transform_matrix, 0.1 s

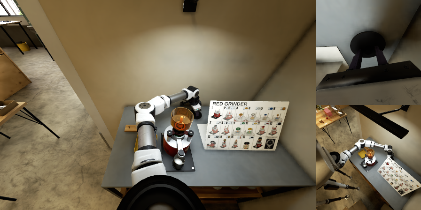R 854 -248 29, 10 -32 -94, 96 28 0, 38. Base. Head 4 44. Camera 252 5 665, 72 5 -69, 6 -100 0
matrix: -0.260 0.961 0.096 0.854 0.905 0.277 -0.323 -0.248 -0.337 0.003 -0.941 0.029; gripper: 0.038
base: 0.000 0.000 0.000
head: 0.065 0.761

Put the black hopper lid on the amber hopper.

matrix: -0.260 0.961 0.097 0.854 0.905 0.277 -0.322 -0.248 -0.336 0.004 -0.942 0.027
